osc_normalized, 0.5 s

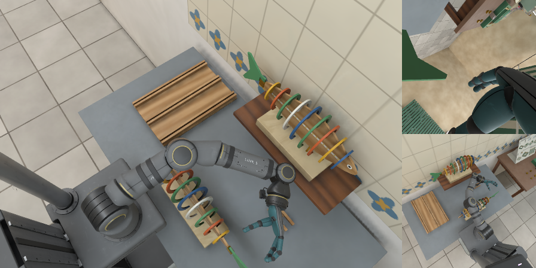R 348 -329 266, -100 0 1, -1 -100 -9, 81, tips 13 -8 104, 18 87 105, 4 88 105. Base. Camera 179 -303 1145, 25 35 -90, 80 -60 -1

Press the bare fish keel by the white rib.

done
